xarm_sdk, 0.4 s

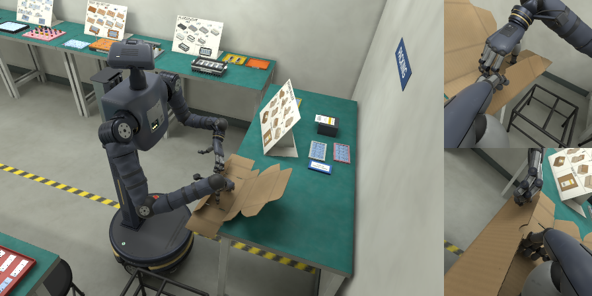R 477 -70 817, 2 0 -100, 2 100 0, 74, tips 15 3 125, 21 92 125, 4 92 125, -13 93 122, -28 95 107. L 339 63 860, -45 -58 -68, -78 62 -1, 96, tips 15 36 106, 21 -130 107, 4 -131 108, -12 -131 104, -31 -126 82. Base. Camera 773 -1026 1956, -23 73 -65, 94 34 5
right.set_servo_cartesian([477.4, -70.2, 817.0, 179.8, 1.1, 178.8])
right.set_gripper_position(655)
right.move_thumb(14.9, 3.1, 124.9)
right.move_index(20.7, 91.9, 125.2)
right.move_middle(3.8, 92.2, 125.1)
right.move_ring(-12.6, 93.5, 121.9)
right.move_little(-27.9, 94.6, 107.2)
left.set_servo_cartesian([339.1, 62.7, 860.3, -179.2, -46.9, -129.1])
left.set_gripper_position(850)
left.move_thumb(15.1, 36.3, 106.3)
left.move_index(21.1, -130.0, 106.9)
left.move_middle(3.9, -130.9, 107.6)
left.move_ring(-12.0, -131.2, 103.9)
left.move_little(-30.9, -125.8, 82.2)
base.move(0.0, 0.0, 0.0)

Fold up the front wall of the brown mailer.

right.set_servo_cartesian([475.3, -70.0, 801.4, 179.7, 0.2, 179.3])
right.set_gripper_position(628)
right.move_thumb(13.9, 9.1, 124.9)
right.move_index(20.7, 91.4, 125.2)
right.move_middle(5.8, 97.2, 127.1)
right.move_ring(-12.7, 94.1, 121.9)
right.move_little(-27.9, 94.5, 107.4)
left.set_servo_cartesian([296.1, 77.6, 877.4, -180.1, -63.8, -124.9])
left.move_thumb(15.1, 29.7, 111.2)
left.move_index(21.1, -126.1, 110.0)
left.move_middle(3.9, -128.2, 109.4)
left.move_ring(-12.2, -127.0, 108.1)
left.move_little(-30.0, -122.2, 86.7)
